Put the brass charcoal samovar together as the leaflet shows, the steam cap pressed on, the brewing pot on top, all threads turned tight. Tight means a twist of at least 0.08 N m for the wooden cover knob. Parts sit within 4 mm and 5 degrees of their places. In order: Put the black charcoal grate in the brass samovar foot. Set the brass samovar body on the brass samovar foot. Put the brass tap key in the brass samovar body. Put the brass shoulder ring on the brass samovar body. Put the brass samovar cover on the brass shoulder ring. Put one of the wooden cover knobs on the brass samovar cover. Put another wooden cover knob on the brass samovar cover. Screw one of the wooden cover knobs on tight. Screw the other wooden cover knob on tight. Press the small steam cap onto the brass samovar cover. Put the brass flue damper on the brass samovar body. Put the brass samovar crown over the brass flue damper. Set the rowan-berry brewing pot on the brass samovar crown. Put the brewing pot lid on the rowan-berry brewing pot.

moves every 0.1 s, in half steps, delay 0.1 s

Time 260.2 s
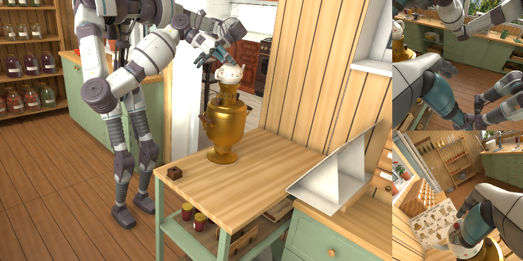C526 R538565548581558509511500401022t522528653i523588655m508554592e410600522 L513588647441578522534500594119t521514652i534371654m509370654e536556769

R485480498
R473466498
R456460503
R437460515e484486483
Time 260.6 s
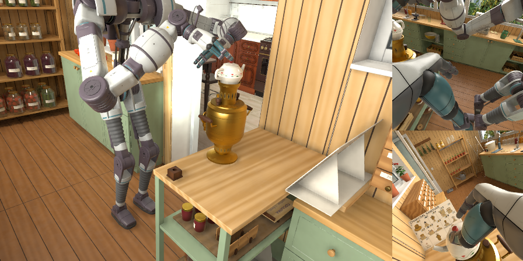C526 R532559548581558509511500401022t522528653i523588655m509554593e409598520 L513588647441577522534500594119t521514652i534371654m509370654e536556769

R423468526e479490485
R421474529e478494489
R431478526e484496492
R451484519
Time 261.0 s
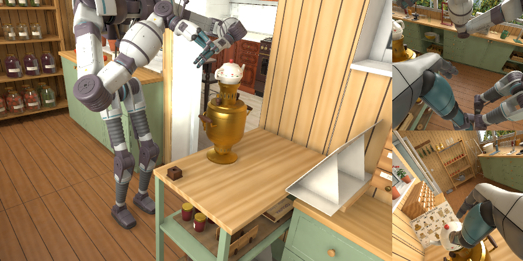C526 R517553553582557509511500401022t522528653i523588655m509554593e405596517 L513588647441578522534500594119t521514652i534371654m509370654e536556769

R469492512
hold
hold
hold
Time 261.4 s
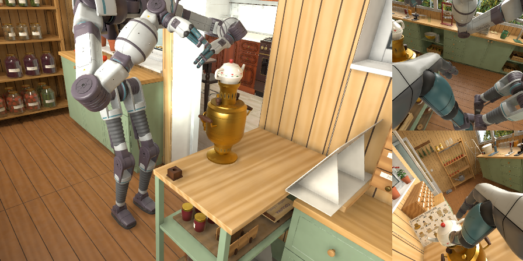C526 R513552554581558509511500401022t522528653i523588655m509554593e404596517 L513588647441577522534500594119t521514652i534371654m509370654e536556769

hold
hold
hold
hold
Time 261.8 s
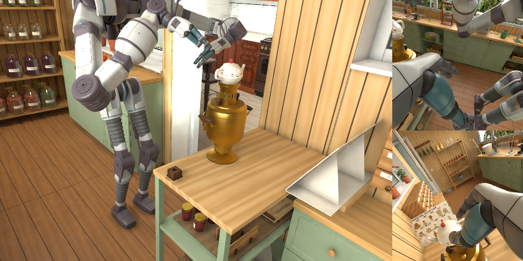C526 R513552554581558509511500401022t522528653i523588655m509554593e404596517 L513588647441577522534499594119t521514652i534371654m509370654e536556769

hold
hold
hold
hold
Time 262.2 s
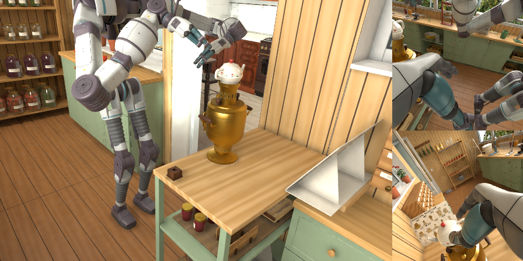C526 R513552554581558509511500401022t522528653i523588655m509554593e404596517 L513588647441577522534499594119t521514652i534371654m509370654e536556769

done
